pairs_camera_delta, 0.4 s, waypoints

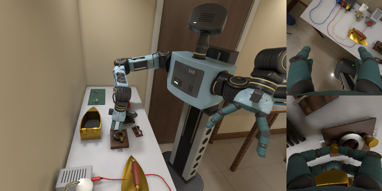R -143 182 804, -22 86 45, 1 46 -89, 10, tips 19 -13 107, 19 13 108, -19 4 106, -19 -4 106. L 251 111 415, -40 91 14, -73 -41 55, 112, tips 19 66 131, 19 -66 131, -19 -66 131, -19 66 131. Base. Camera 583, 10 -88 -46

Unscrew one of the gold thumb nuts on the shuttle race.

R: position x=+13 y=+8 z=-16 rotation rx=+5.7 ry=-54.5 rz=-28.3 grip=-10 thumb thumb_x=+0 thumb_y=+18 thumb_z=-17 index index_x=+0 index_y=-25 index_z=-30 middle middle_x=+0 middle_y=-22 middle_z=-27 ring ring_x=+0 ring_y=+22 ring_z=-27 | L: position x=+1 y=+0 z=+0 | base forward=+0 left=+0 turn_left=+0.0
